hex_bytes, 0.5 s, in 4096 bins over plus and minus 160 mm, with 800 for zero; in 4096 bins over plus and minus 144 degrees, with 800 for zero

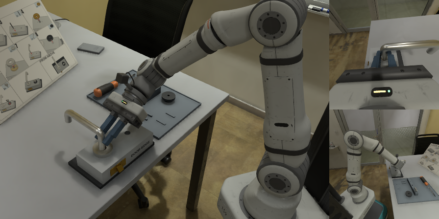R -128 592 609, -54 49 -68, -79 -1 62, 18. Base. Camera 691, 3 62 78, 100 -5 0

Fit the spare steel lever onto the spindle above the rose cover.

80E7F5817800800800FF5800800800
